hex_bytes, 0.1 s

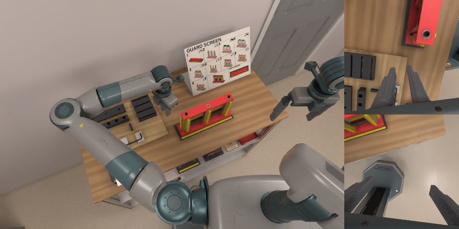R 434 706 353, 0 100 0, 100 0 -1, 128. L -54 860 469, 1 100 0, 65 0 -76, 25. Base. Camera 1084, -3 89 46, 100 3 0

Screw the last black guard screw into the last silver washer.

80080080080080080000070675F81A800801725CDF800800800
